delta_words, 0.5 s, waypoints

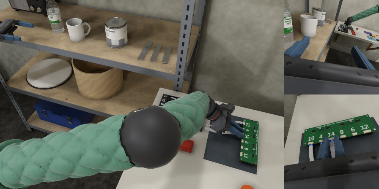R 376 796 568, 80 53 -29, -34 0 -94, 14. L -569 645 1053, 98 7 -18, -18 -1 -98, 110. Camera 831, 0 72 70, 100 1 0

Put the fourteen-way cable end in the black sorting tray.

R left 88 up 108 away 36 ccw 1 tipleft 1 close 5 L right 0 tipaway 0
